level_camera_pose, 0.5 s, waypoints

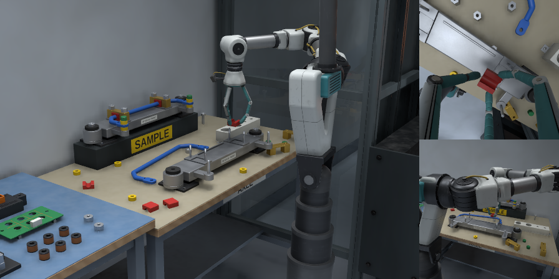R 96 665 2212, 0 100 -1, 54 1 84, 42, tips 0 -27 199, 24 14 200, -24 14 200. Base. Camera 1648, 0 32 95, 100 0 0
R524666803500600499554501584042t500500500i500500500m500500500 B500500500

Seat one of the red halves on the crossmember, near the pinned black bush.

R527683811500600500559500581027t500499500i489498497m511499498
